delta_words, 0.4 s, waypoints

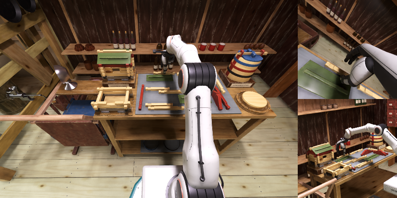R 124 576 855, 0 100 -1, -2 1 100, 59, tips 21 26 177, 34 106 178, 9 107 178, -14 57 94, -31 56 84. Base. Camera 634, 0 74 67, 100 0 0

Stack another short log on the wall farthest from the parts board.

R right 1 down 7 near 6 open 1t500500500r500501499l500500500 B500500500
